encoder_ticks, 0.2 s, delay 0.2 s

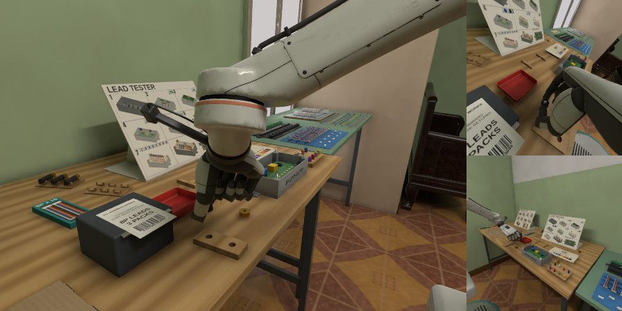R joints -24 7 114 -68 72 110, 599 77 39, 28 4 -96, 25 -97 3, 7, tips 25 45 154, 25 85 157, 9 62 96, -14 59 85, -30 57 77. Torso joints 319. Base. Camera 302 471 317, 49 -82 -31, -85 -52 2
1769,2128,3340,1273,2870,3297,7,25,45,154,25,85,157,9,62,96,-14,59,85,-30,57,77,319,0,0,2048

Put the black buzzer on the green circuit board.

1799,2118,3328,1311,2842,2995,0,25,49,152,26,83,155,9,63,93,-14,60,82,-30,58,75,319,0,0,2048
